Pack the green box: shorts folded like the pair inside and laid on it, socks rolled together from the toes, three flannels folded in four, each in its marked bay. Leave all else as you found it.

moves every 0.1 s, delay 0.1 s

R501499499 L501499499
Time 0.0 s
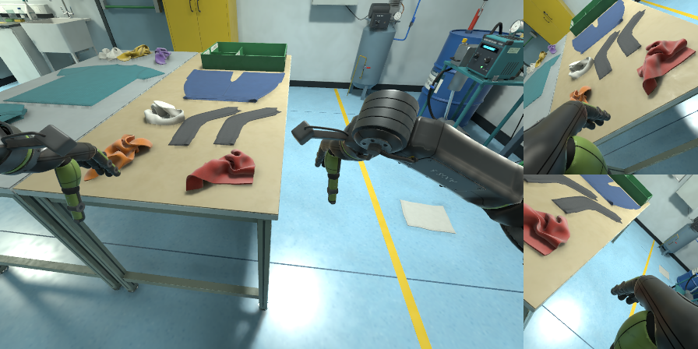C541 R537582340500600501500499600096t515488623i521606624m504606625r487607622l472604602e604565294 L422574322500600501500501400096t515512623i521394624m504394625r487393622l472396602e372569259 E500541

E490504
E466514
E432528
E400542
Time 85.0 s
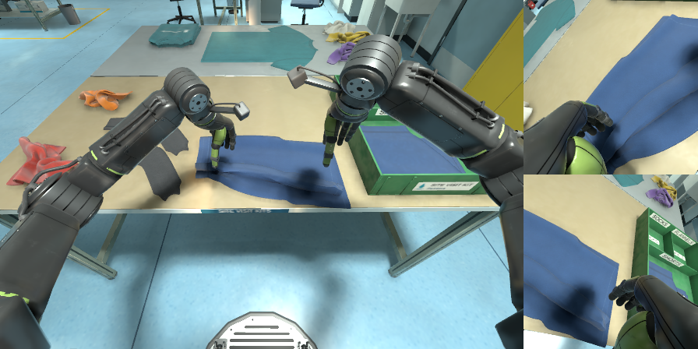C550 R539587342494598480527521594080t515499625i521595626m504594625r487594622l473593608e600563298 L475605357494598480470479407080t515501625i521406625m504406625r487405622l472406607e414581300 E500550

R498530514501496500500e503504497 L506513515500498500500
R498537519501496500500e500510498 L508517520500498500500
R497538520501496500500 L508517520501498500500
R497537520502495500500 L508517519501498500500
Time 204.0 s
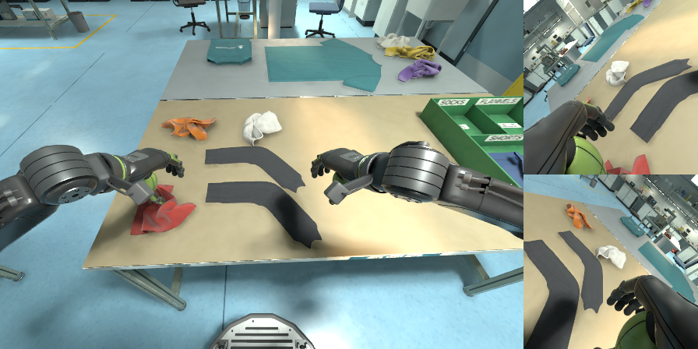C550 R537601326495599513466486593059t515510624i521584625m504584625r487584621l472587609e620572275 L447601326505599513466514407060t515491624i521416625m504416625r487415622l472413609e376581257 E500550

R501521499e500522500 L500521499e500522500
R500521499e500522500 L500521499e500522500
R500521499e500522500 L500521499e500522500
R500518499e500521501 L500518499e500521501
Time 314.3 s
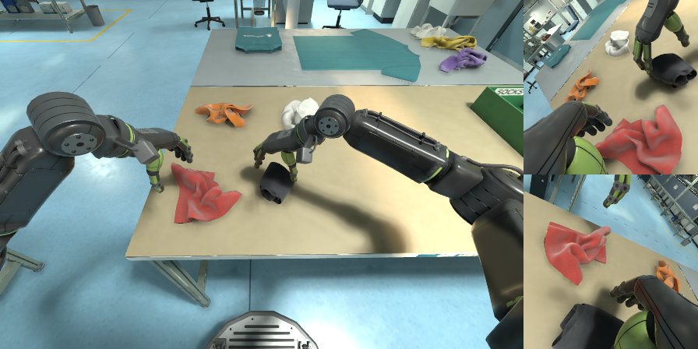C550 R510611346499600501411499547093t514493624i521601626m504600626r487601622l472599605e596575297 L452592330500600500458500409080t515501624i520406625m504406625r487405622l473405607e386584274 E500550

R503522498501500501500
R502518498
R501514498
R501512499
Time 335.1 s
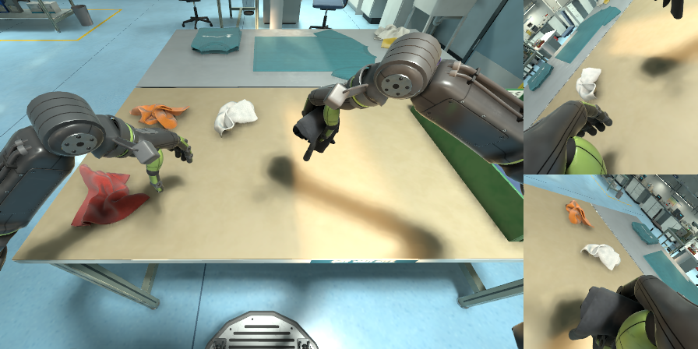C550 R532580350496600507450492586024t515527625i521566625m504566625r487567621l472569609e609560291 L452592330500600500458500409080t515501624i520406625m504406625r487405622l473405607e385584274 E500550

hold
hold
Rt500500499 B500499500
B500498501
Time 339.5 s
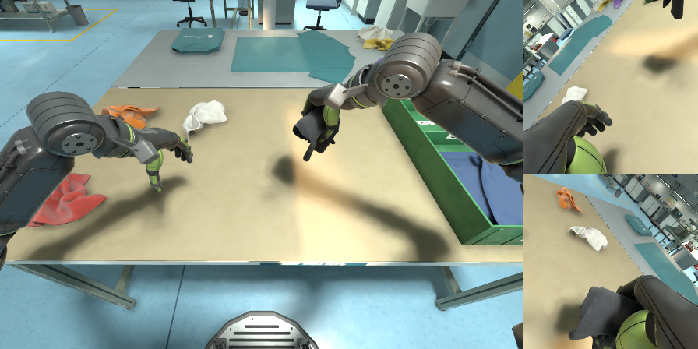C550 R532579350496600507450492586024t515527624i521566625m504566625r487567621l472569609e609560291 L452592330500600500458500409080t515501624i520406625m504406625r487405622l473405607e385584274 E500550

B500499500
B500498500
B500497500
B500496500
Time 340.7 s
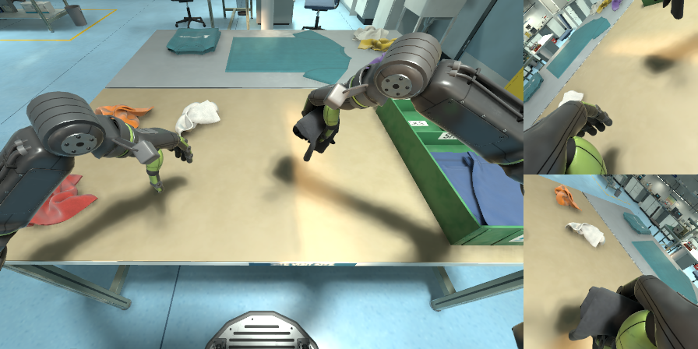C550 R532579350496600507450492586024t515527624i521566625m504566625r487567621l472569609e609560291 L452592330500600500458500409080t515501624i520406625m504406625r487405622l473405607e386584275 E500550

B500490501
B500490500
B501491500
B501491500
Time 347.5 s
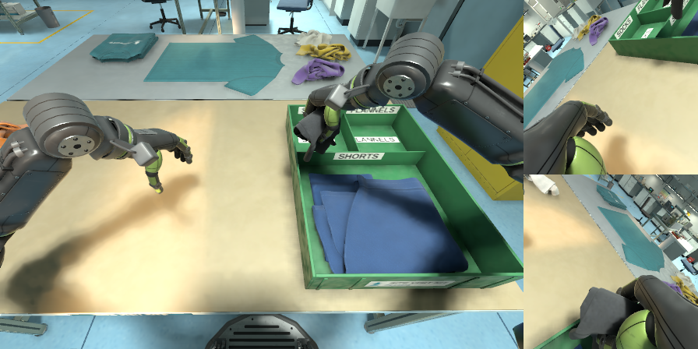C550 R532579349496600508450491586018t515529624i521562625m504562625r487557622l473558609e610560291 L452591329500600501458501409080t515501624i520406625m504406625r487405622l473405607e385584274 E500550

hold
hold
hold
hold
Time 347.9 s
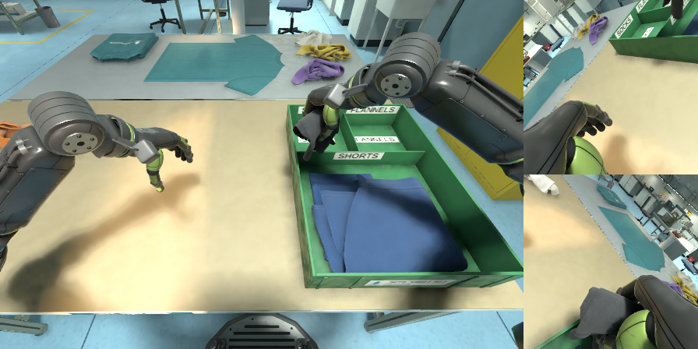C550 R532580350496600507450492586018t515529624i521562625m504562625r487557622l473558609e609560291 L452592330500600500458500409080t515501624i520406625m504406625r487405622l473405607e386584274 E500550

hold
hold
hold
hold
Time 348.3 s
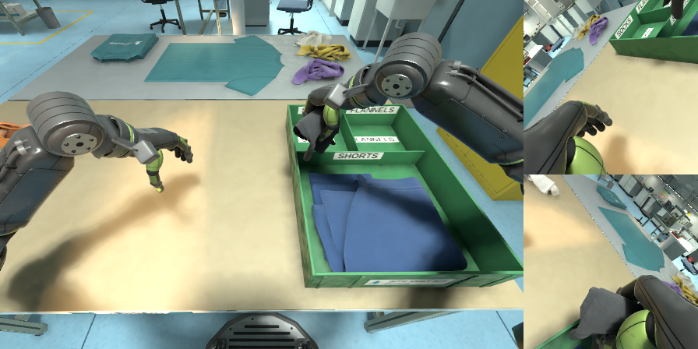C550 R532579350496600507450492586018t515529624i521562625m504562625r487557622l473558609e609560291 L452592330500600500458500409080t515501624i520406625m504406625r487405622l473405607e386584274 E500550

hold
R505502517501501500500
R509505535502503501500
R511508543502503501500
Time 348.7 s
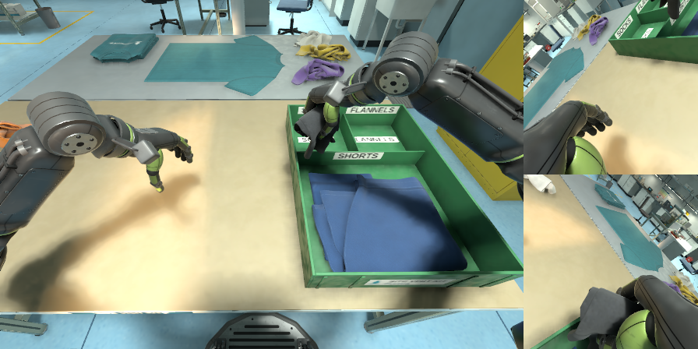C550 R533580355496600508451491587018t515529624i521562625m504562625r487557622l473558609e609561292 L452592330500600500458500409080t515501624i520406625m504406625r487405622l473405607e386584275 E500550

R511508543502503501500
R512507543502504501500
R512506542503504501500
R511506542503503501500
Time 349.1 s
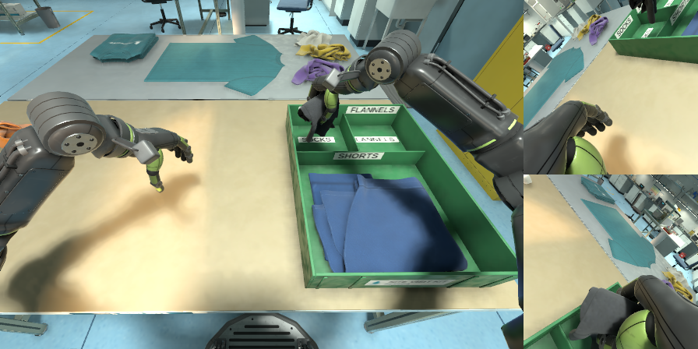C550 R537583371495599510455489589018t515529624i521562625m504562625r487557622l473558609e604563295 L452592330500600500458500409080t515501624i520406625m504406625r487405622l473405607e386584274 E500550

R511506543503503501500
R511506544503504501500e479496514
R511506543503504501500
R512505543503504501500
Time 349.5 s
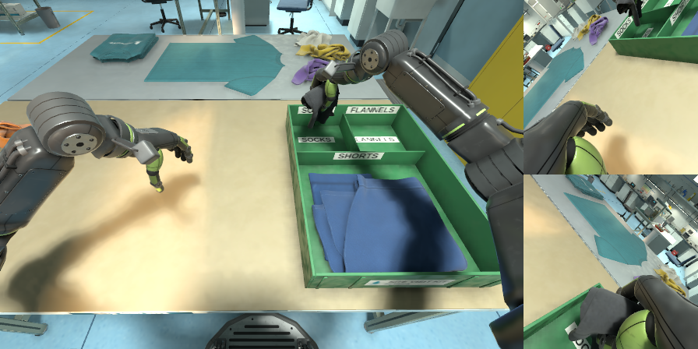C550 R543587393494599513460486591018t515529624i521562625m504562625r487557622l473558609e596563301 L452592329500600500458500409080t515501624i520406625m504406625r487405622l473405607e386584274 E500550

R511506540503503501500
R506514526
R502522510502501500500
R500526502
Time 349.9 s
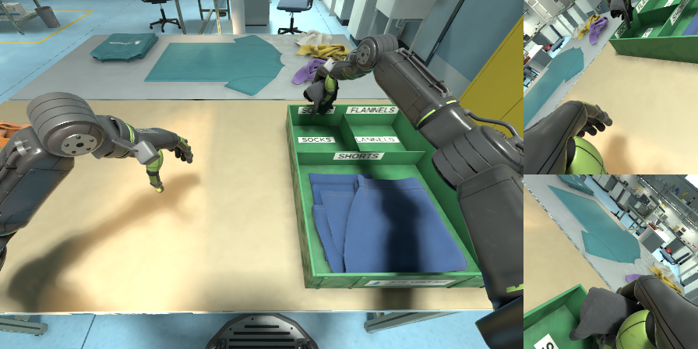C550 R547592406493599515463484591018t515529624i521562625m504562625r487557622l473558609e584561307 L452592329500600500458500409080t515501624i520406625m504406625r487405622l473405607e386584274 E500550

R501527501
R501527502
R500527502
R499527502
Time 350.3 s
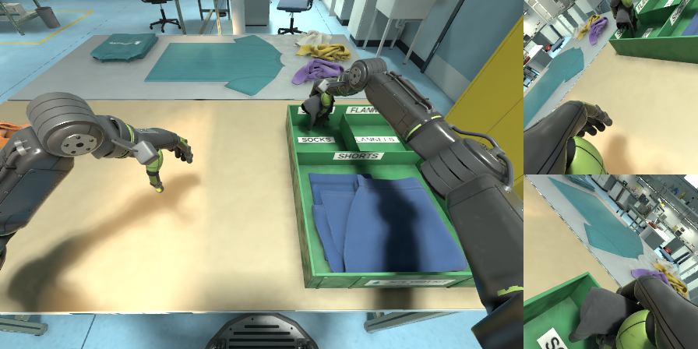C550 R547604408494599516463483591018t515529624i521562625m504562625r487557622l473558609e582567307 L452592329500600500458500409080t515501624i520406625m504406625r487405622l473405607e385584274 E500550

R500525501
R502517496
R503510492499500499500
R505507490498500499500
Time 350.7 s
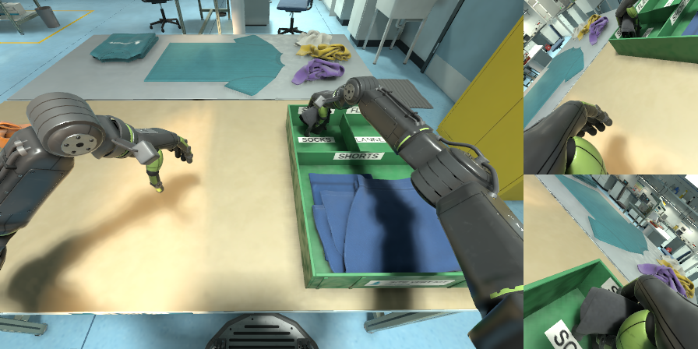C550 R547614408494599516463483591018t515529624i521562625m504562625r487557622l473558609e581572306 L452592329500600500458500409080t515501624i520406625m504406625r487405622l473405607e386584274 E500550

R504506490498500499500
R504506491498500499500
R503506491497500499500
R504507490
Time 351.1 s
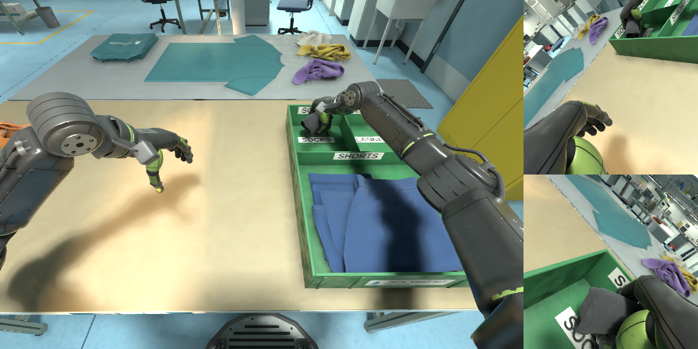C550 R548618404495599512463487592018t515529624i521562625m504562625r487557622l473558609e584574304 L452592329500600500458500409080t515501624i520406625m504406625r487405622l473405607e386584274 E500550

R504506490498500499500e507500497
R505506490498500499500
R504504490498500500500
R504505490497500500500
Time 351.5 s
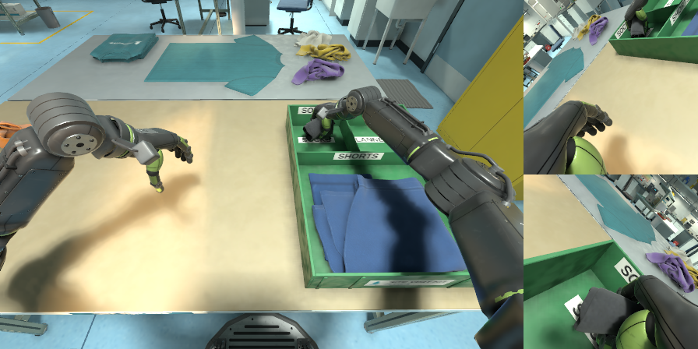C550 R550621401497599510463490592018t515529624i521562625m504562625r487557622l473558609e587575303 L452592329500600500458500409080t515501624i520406625m504406625r487405622l473405607e386584274 E500550

R503504490497500499500
R503504490
R504505490498500499500
R504505490498500499500
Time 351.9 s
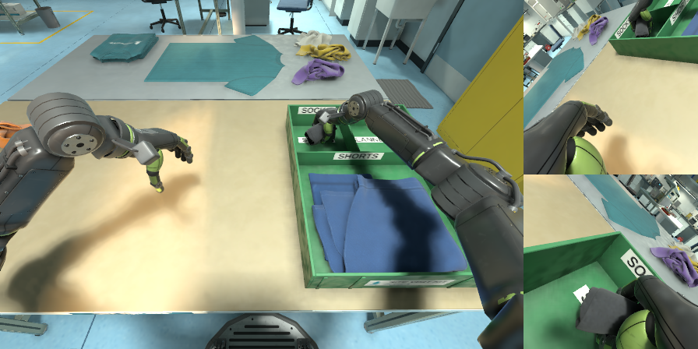C550 R552624396498600506463494593018t515529624i521562625m504562625r487557622l473558609e590576301 L452592329500600500458500409080t515501624i520406625m504406625r487405622l473405607e386584274 E500550

R503504491498500499500
R502502493
R501500497499500500500
hold
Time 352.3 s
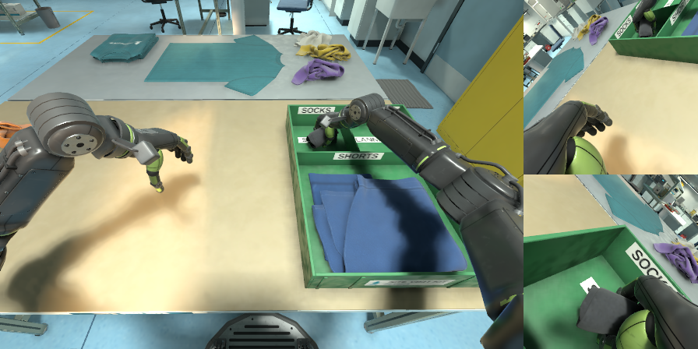C550 R553626393499600504463496593018t515529624i521562625m504562625r487557622l473558609e592577299 L452592329500600500458500409080t515501624i520406625m504406625r487405622l473405607e386584274 E500550

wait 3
Rm500500501
Rt501500500i500502500m500502501r500504500l500504500
Rt500498500i500505500m500505500r501509500l500508500
Rt500496500i500506500m500507500r501508499l499511500
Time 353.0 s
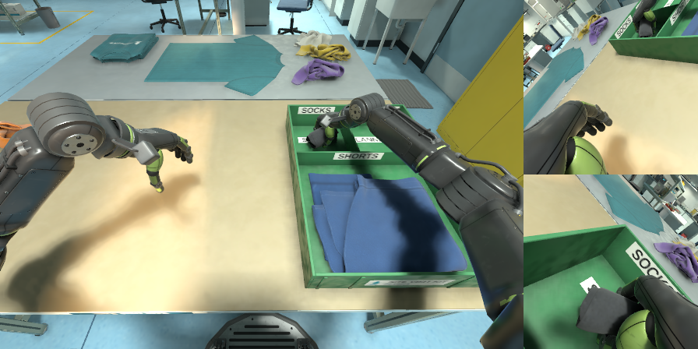C550 R553626393499600503463497593018t515529624i521563625m504562625r487557622l473559609e592577300 L452592329500600500458500409080t515501624i520406625m504406625r487405622l473405607e386584274 E500550

Ri500505500r500509499l500509500
Rt500498500i500502500
R500499499
hold
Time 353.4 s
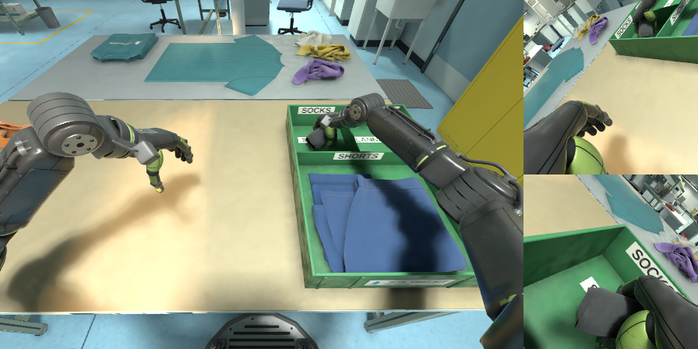C550 R553626393499600503463497593029t515525624i521569625m504568625r487569621l472571609e592577299 L452592329500600500458500409080t515501624i520406625m504406625r487405622l473405607e386584274 E500550

Rt500498500i500502500m500503500r500502500l500503500
R500499500
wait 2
Rt500497500i500503500m500503500r500503500l500503500
Rm500504500
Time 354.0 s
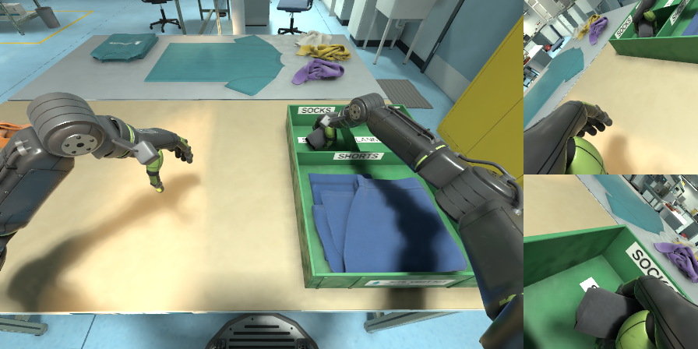C550 R553626394499600503463497593033t515523624i521571625m504571625r487571621l472574609e591577300 L452592329500600500458500409080t515501624i520406625m504406625r487405622l473405607e386584274 E500550

Rm500503500
Rm500501500
Rt500497500i500502500m500502500r500503500l500502500
R500499500
Rl500502500
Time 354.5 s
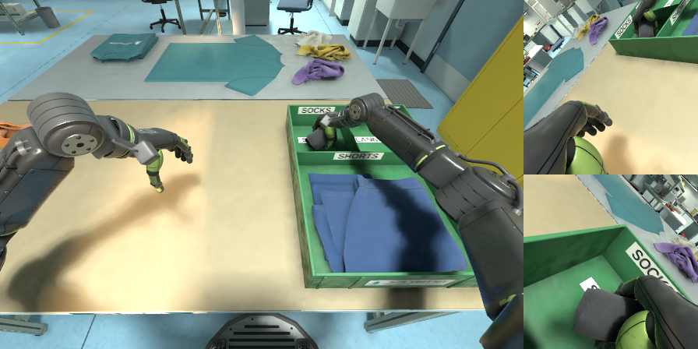C550 R553626394499600503463497593040t515519624i521574625m504574625r487575621l472577609e591577300 L452592329500600500458500409080t515501624i520406625m504406625r487405622l473405607e386584274 E500550

hold
Rt501497500i500503500m500503500r500502500l500503500
hold
Rt500498500
R500499500
Rt500497500i500503500m500503500r500503500l500503500
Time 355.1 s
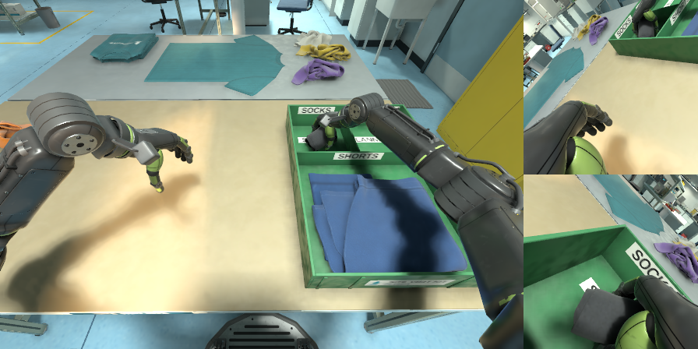C550 R553626394499600503463497593048t515515624i521578625m504578625r487578621l472581609e591577300 L452592329500600500458500409080t515501624i520406625m504406625r487405622l473405607e386584274 E500550

hold
Rt500498500
hold
Rt500497500i499503500m500503500r500503500l500502500
R500498500
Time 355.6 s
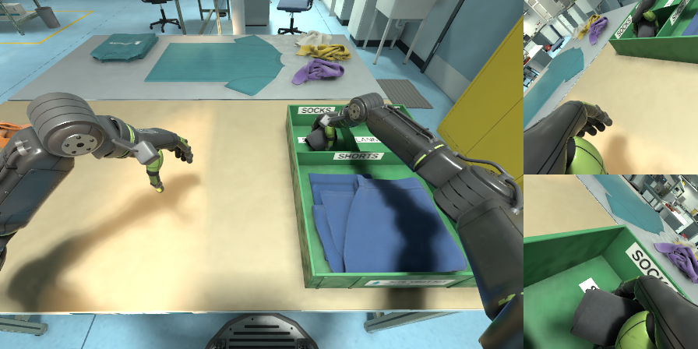C550 R552626394499600503463497593053t515512625i522581625m504581625r487581621l472584609e591576300 L452592329500600500458500409080t515501624i520406625m504406625r487405622l473405607e386584274 E500550

Rt500498500i500502500
hold
Rt500498500i500502500m500503500r500503500l500503500
hold
Rt500498500i500502500
R500499500
Rt500497500i500503500m500503500r501502500l501502500
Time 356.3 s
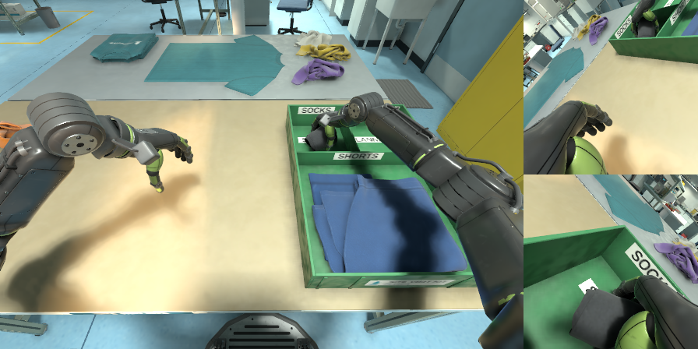C550 R552626394499600503463497593062t515508625i521585625m504585625r487587621l472589609e590576300 L452592329500600500458500409080t515501624i520406625m504406625r487405622l473405607e386584274 E500550

hold
hold
hold
R500499499t500497500i500503500m500503500r500503500l499504499
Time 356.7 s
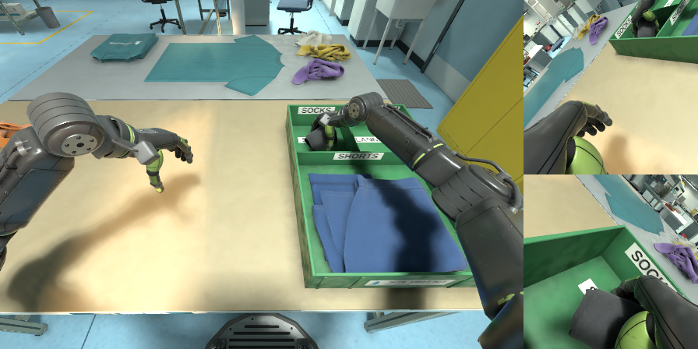C550 R552626395499600503463497593067t515506625i521588625m504588625r488588621l473589609e590576300 L452592329500600500458500409080t515501624i520406625m504406625r487405622l473405607e386584274 E500550

hold
R500499500
hold
Rt500497500i500502500m500503500r500503500l500503499
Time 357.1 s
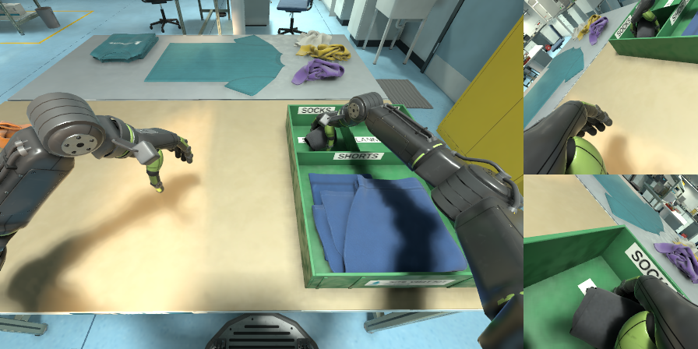C550 R552626395499600503463497593072t515503625i521591625m504590625r488591621l472593608e590576301 L452592329500600500458500409080t515501624i520406625m504406625r487405622l473405607e386584274 E500550

hold
Ri500502500
hold
Rt500497500i500503500m500503500r500503500l500502499
R500499500
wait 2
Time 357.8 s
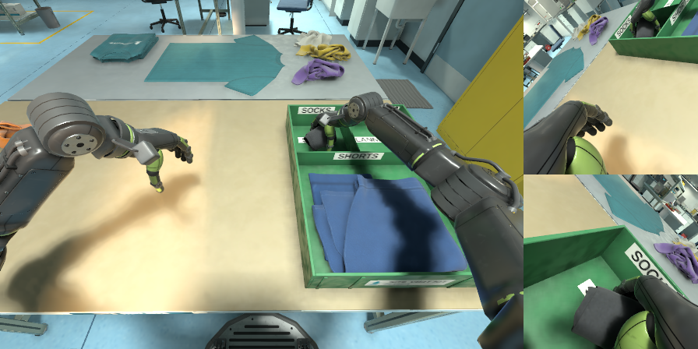C550 R552626395499600503463497593080t515499625i521595625m504594625r488595621l472595607e590576301 L452592329500600500458500409080t515501624i520406625m504406625r487405622l473405607e386584274 E500550

R500495499
R500484499
R501474499
R500470499
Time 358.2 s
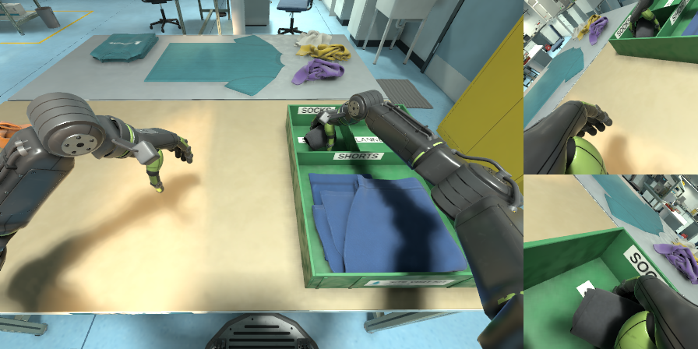C550 R552623395499600503463497593083t515497625i521596625m504595625r488597621l473595607e590575301 L452592329500600500458500409080t515501624i520406625m504406625r487405622l473405607e386584274 E500550

R500471499
R500470499
R501470496
R502469488501500500500e514487496
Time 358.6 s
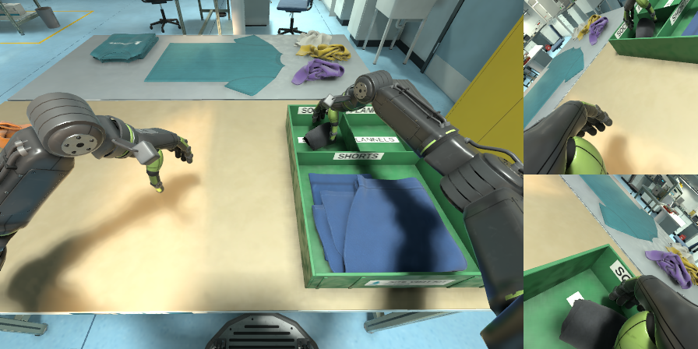C550 R552612395499600503463497593083t515497625i521596625m504595625r488597621l473595607e591570302 L452592329500600500458500409080t515501624i520406625m504406625r487405622l473405607e386584274 E500550

R503468481501500501500
R504468477501500501500
R503468477501500501500
R502469477501500501500
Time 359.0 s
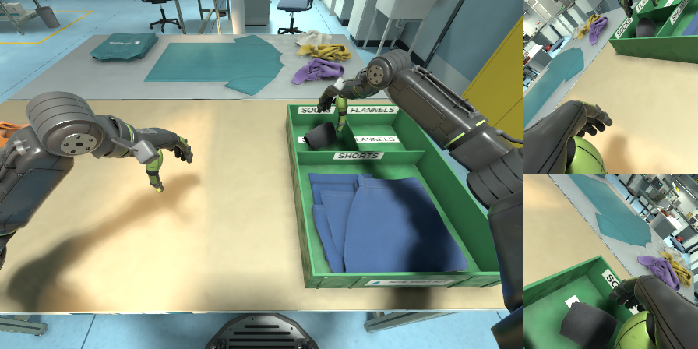C550 R553599390498600505463495593083t515497625i521596625m504595625r488597621l473595607e599565298 L452592329500600500458500409080t515501624i520406625m504406625r487405622l473405607e386584274 E500550

R502473480
R502484488
R501494496500500500500
hold
